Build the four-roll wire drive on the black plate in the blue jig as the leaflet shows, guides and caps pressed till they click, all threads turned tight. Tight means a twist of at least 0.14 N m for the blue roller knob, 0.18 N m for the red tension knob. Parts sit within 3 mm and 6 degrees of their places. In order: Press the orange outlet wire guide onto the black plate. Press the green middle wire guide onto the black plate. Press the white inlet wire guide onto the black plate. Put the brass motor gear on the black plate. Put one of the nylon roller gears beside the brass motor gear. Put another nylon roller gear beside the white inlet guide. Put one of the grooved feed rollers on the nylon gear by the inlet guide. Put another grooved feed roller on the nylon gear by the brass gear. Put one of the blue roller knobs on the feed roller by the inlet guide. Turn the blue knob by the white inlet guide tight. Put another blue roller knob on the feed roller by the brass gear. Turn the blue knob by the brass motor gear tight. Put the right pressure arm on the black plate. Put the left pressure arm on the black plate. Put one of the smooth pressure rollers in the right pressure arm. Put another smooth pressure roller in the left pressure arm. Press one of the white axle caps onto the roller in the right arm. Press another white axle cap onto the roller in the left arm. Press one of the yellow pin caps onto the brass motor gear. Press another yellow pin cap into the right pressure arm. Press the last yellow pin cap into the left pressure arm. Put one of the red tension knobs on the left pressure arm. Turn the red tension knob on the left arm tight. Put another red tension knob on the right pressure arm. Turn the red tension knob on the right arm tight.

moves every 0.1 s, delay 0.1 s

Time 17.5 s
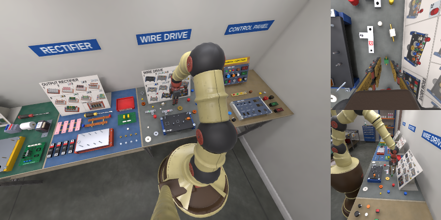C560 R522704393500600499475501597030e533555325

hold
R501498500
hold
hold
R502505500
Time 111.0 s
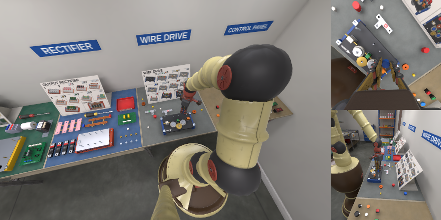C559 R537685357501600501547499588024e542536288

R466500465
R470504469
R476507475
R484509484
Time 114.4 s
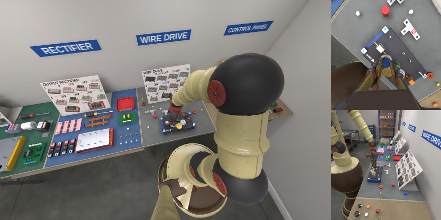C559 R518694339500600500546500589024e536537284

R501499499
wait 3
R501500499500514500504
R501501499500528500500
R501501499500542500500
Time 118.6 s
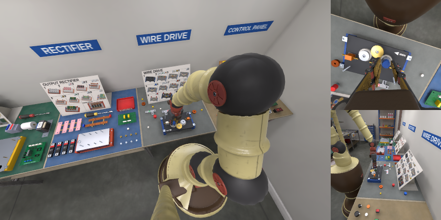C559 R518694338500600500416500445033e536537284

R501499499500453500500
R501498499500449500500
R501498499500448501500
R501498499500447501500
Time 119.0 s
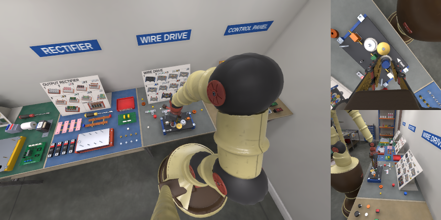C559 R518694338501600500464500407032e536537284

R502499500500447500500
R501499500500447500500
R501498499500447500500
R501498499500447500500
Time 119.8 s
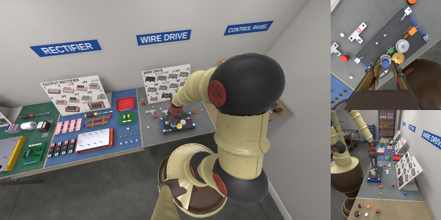C559 R518694338500600500592500462032e536537284

R501499499500447500500
R501499499500447500500
R501498499500447500500
R501498499500447500500
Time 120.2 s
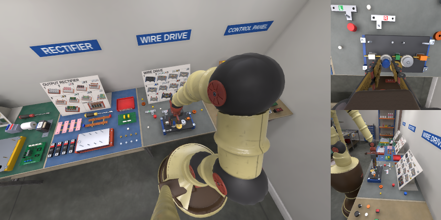C559 R518694338500600500593500537032e536537284

R501498499500447500500
R502499499500447500500
R502499500500448500500
R501499500500448500500
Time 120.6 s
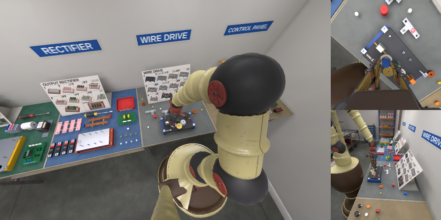C559 R518694338500600500540500591032e536537284

R501499499500447500500
R501499499500447500500
R501498499500447500500
R501498499500447500500
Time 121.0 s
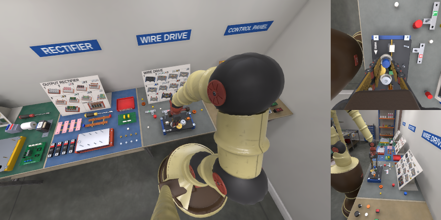C559 R518694338500600500466500594033e536537284

R501499499500447500500
R501499499500447500500
R501498500500448501500
R501498500500455501500
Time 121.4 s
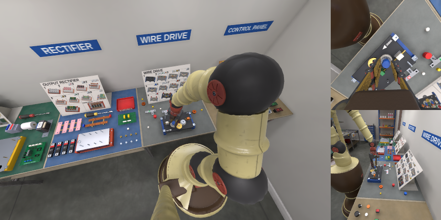C559 R518694338501600500410501543032e536537284

R502499499500463500500
R501499499500477500500
hold
hold
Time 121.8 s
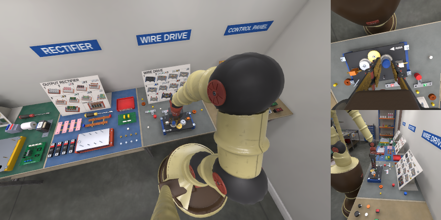C559 R518694338500600500400500491033e536537284

hold
R502499499500500500485
hold
hold
R501498499
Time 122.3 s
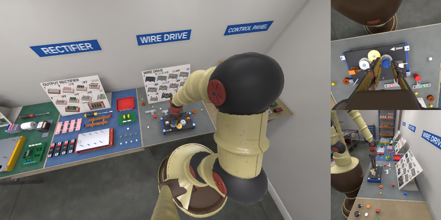C559 R518694338500600500401500490033e536537284

hold
hold
hold
hold
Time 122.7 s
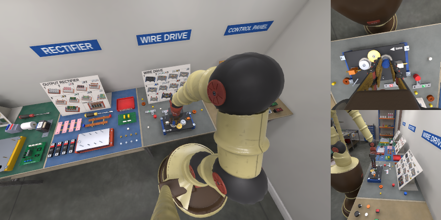C559 R518694338500600500401500490025e536537284

R501498499501505500500
R501498499501517500504
R502498499500530500500
R502498500500542500500
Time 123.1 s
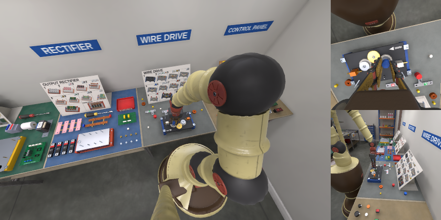C559 R518694338500600501400500500024e536537284

R502498499500550500500
R502498499500553500500
R502498499500553500500
R502498499500553500500
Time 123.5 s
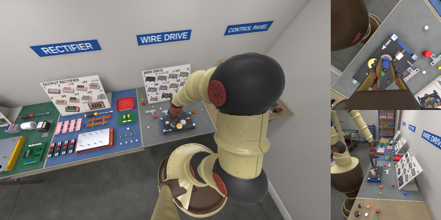C559 R518694338500600500422500563024e536537284

R502498499500553500500
R502498499500553500500
R502498499500553500500
R502498499500553500500
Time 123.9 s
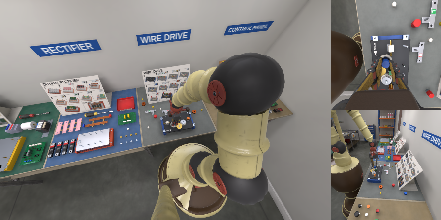C559 R518694338500600500488500599024e536537284

R502498499500553500500
R502498499500553500500
R502498499500553500500
R502498498500553500500
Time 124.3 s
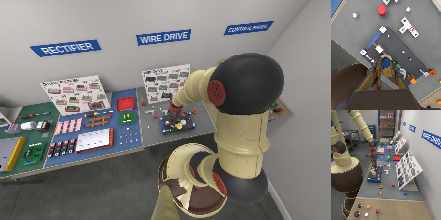C559 R518694338500600500560500580024e536537284

R502498498500553500500
R502498498500553500500
R501498498500553500500
R501498498500553500500
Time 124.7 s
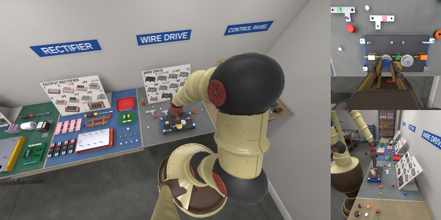C559 R518694338500600500599500516024e536537284

R501498498500553500500
R501498499500553500500
R501498499500553500500
R501498499500554500500
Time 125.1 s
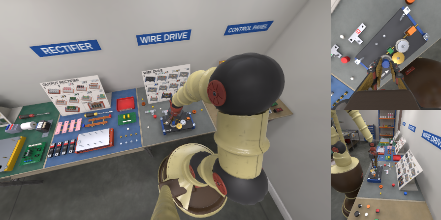C559 R518694338500600500582500442024e536537284

R501498499500553500500
R501498499500553500500
R501498499500553500500
R501498499500553500500
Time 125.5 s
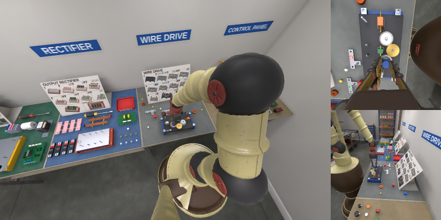C559 R518694338500600500518500402024e536537284

R501498499500553500500
R501498499500553500500
R501498499500549500500
R501498499500542500500
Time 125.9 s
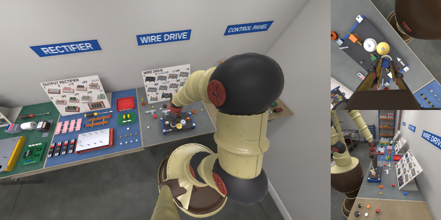C559 R518694338500600500444500417024e536537284

R501498499500530500500
R501498499500515500500
R501498499500505500500
hold
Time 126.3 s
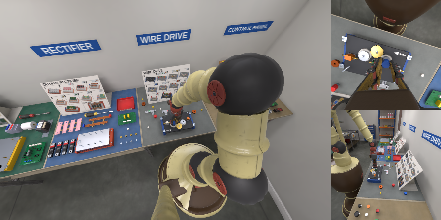C559 R518694338500600500414500449024e536537284

hold
R501498499500500500510
R501498499500500500508
hold
hold
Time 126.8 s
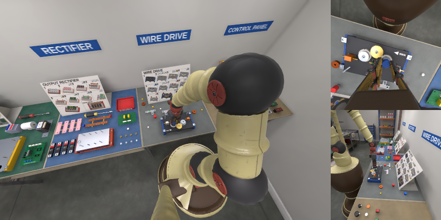C559 R518694338500600500413500450025e536537284

hold
hold
R502499500500495500500
R502499500500483500500
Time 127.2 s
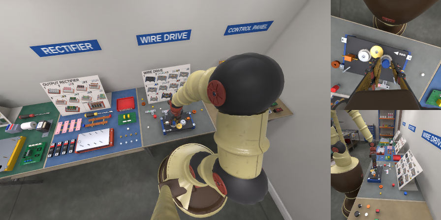C559 R518694338500600500414500450032e536537284

R501499499500470500500
R501499499500458500500
R501498499500450501500
R501498499500447501500
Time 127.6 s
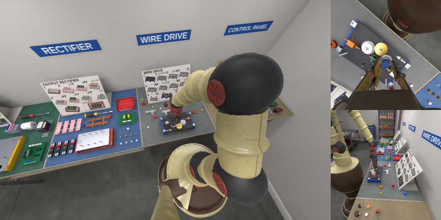C559 R518694338501600500447500415032e536537284

R501498499500447500500
R501499499500447500500
R501499500500447500500
R502499500500447500500
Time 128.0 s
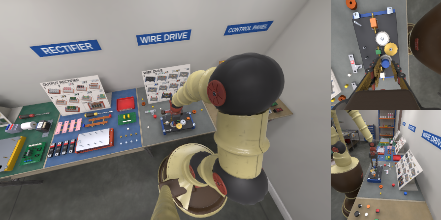C559 R518694338500600500522500402032e536537284

R502498499500447500500
R501498499500447500500
R501499499500447500500
R501499500500447500500
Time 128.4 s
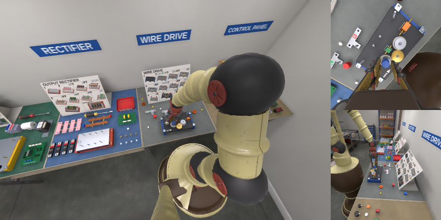C559 R518694338500600500584500445032e536537284

R501499500500448500500
R501498499500448500500
R501498499500447500500
R501498499500447500500
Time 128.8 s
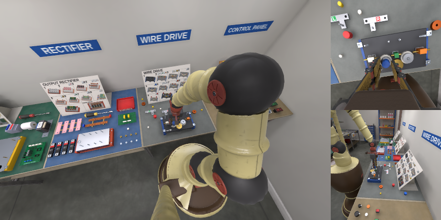C559 R518694338500600500598500519032e536537284

R501499499500447500500
R501499499500447500500
R502499499500447500500
R502499500500447500500
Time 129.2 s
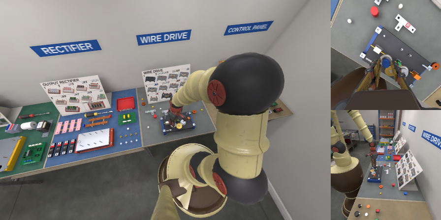C559 R518694338500600500557500582032e536537284

R501499500500447500500
R501498499500447500500
R501498499500447500500
R501499499500447500500
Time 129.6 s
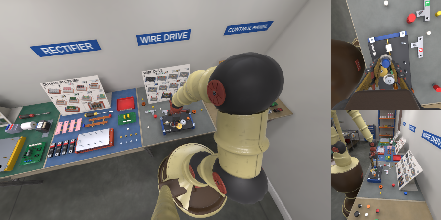C559 R518694338500600500483500599032e536537284

R501499499500447500500
R501499499500447500500
R501498499500447500500
R501498499500447500500
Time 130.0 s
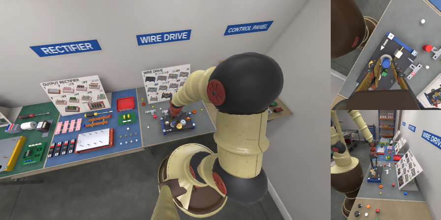C559 R518694338501600500419501559032e536537284

R501498499500451501500
R501499500500459501500
R502499500500470500500
R501499499500484500500
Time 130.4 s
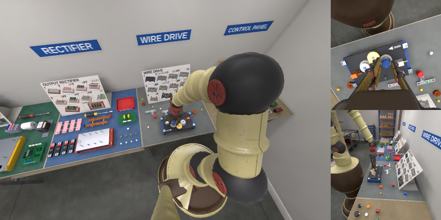C559 R518694338500600500400500497032e536537284

hold
R501498499
hold
R502499500500501500485
hold
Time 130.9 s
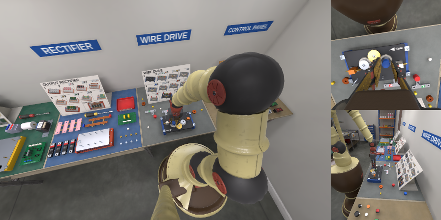C559 R518694338500600500401500488032e536537284

R501499499
hold
hold
hold
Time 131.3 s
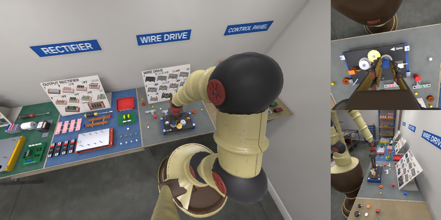C559 R518694338500600500401500489025e536537284

hold
hold
R502498499500504500504
R502498499500516500500
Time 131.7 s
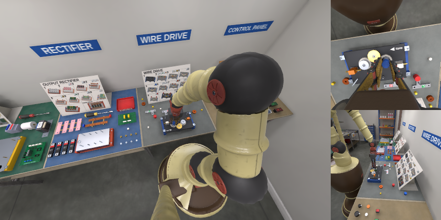C559 R518694338500600500401500489024e536537284

R502498499500530500500
R502498499500543500500
R502498499500550500500
R502498499500553500500
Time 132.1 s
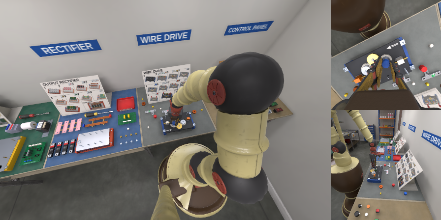C559 R518694338500600500404500528024e536537284

R502498499500553500500
R502498499500554500500
R502498499500554500500
R502498499500554500500
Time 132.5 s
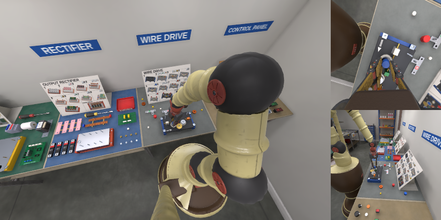C559 R518694338500600500450500587024e536537284

R502498499500553500500
R502498499500553500500
R502498499500554500500
R502498499500554500500
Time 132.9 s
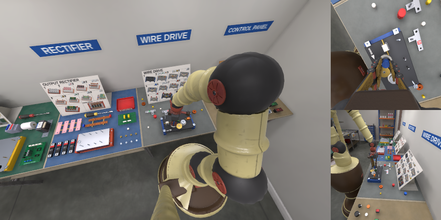C559 R518694338500600500525500597024e536537284

R502498499500553500500
R502498499500553500500
R501498498500554500500
R501498498500554500500
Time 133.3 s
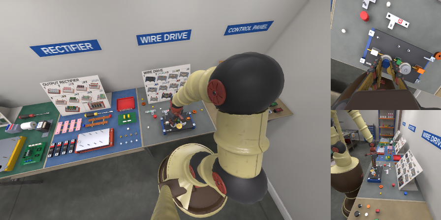C559 R518694338500600500585500552024e536537284

R501498499500554500500
R501498499500554500500
R501498499500553500500
R501498499500553500500
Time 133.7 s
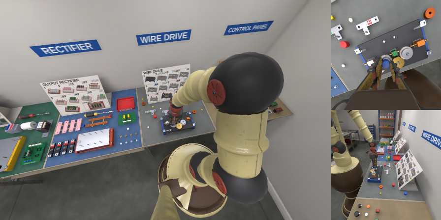C559 R518695338500600500597500477024e536537284

R501498499500553500500
R501498499500553500500
R501498499500553501500
R501498499500553501500
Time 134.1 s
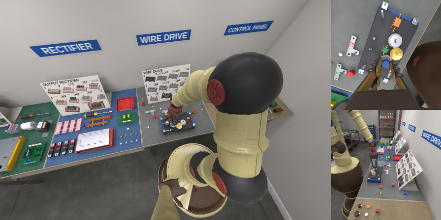C559 R518695338501600500554500416024e536537284

R501498499500553500500
R501498499500553500500
R501498499500553500500
R501498499500553500500
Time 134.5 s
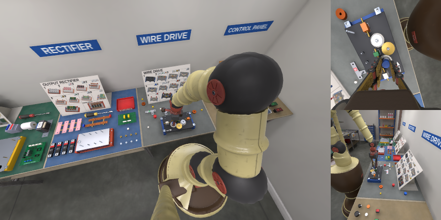C559 R518695338500600500480500402024e536537284

R501498499500550500500
R501498499500542500500
R501498499500530500500
R501498499500515500500
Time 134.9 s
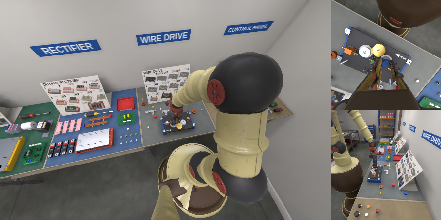C559 R518695338500600500421500439024e536537285

hold
hold
R501498499500500500510
R501498499500500500508
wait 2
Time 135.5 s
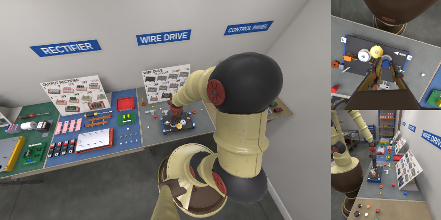C559 R518695338500600500413500450024e536537284

hold
hold
hold
R502499500500490500500
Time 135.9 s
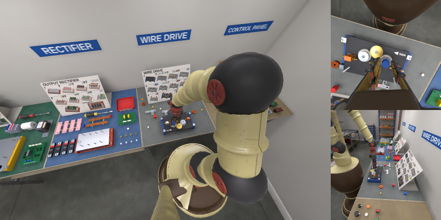C559 R518694338500600500413500450033e536537285

R502499500500477500500
R501499499500463500500
R501498499500453500500
R501498499500448500500
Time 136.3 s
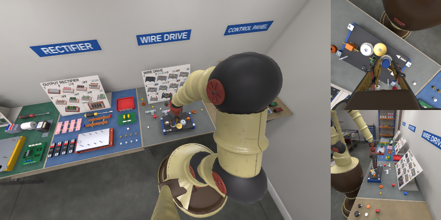C559 R518695338501600500439500420032e536537285

R501498499500447501500
R501499499500447501500
R502499500500447500500
R502499500500447500500
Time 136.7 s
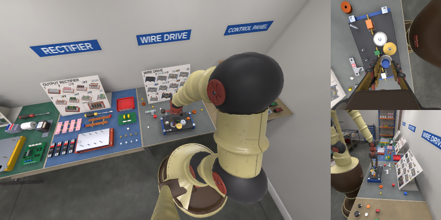C559 R518694338500600500512500401032e536537284

R501498499500447500500
R501498499500448500500
R501499499500448500500
R501499499500447500500
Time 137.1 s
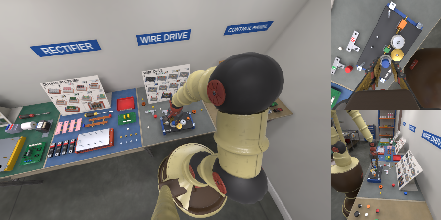C559 R518694338500600500578500437032e536537284

R501499499500447500500
R501498499500447500500
R501498500500447500500
R501499500500447500500
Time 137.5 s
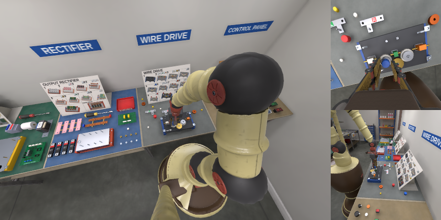C559 R518694338500600500600500509032e536537284

R501499499500447500500
R502499499500447500500
R502498499500447500500
R501498499500448500500
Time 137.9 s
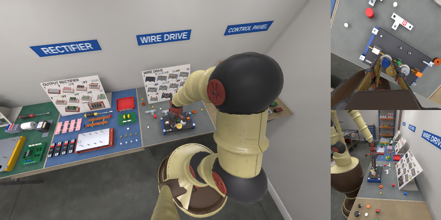C559 R518695338500600500565500576032e536537284

R501499499500448500500
R501499500500447500500
R501499500500447500500
R501498499500447500500
